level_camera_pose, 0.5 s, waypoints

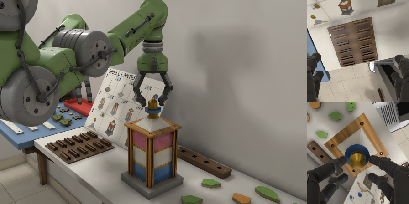R 0 286 918, 0 100 0, -100 0 -9, 38, tips 18 -27 147, 18 27 147, -18 27 147, -18 -27 147. L -276 338 1139, 0 100 0, 46 0 -89, 126, tips 18 74 147, 18 -74 147, -18 -74 147, -18 74 147. Base. Camera 561, 0 30 95, 100 -1 0
R500572479500600500400500491038t500500500i500500500m500500500r500500500 L431584535500600500546500411126t500500500i500500500m500500500r500500500 B500500500

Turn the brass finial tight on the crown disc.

R496572477499600500458499409039t500500501i500501500
